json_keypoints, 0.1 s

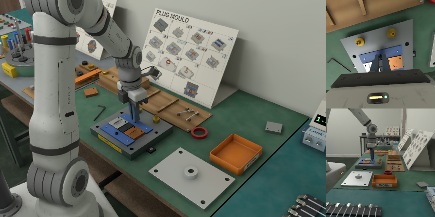R 381 233 60, 0 0 -100, 7 -100 0, 9. Camera -23 -626 729, 43 71 -56, 84 -54 -4
{"arm": {"points": [380.9, 232.9, 179.9, 380.4, 247.4, 59.9, 382.5, 218.8, 59.9]}}

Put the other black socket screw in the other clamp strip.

{"arm": {"points": [380.0, 232.9, 174.7, 379.8, 243.2, 54.7, 381.3, 222.8, 54.7]}}
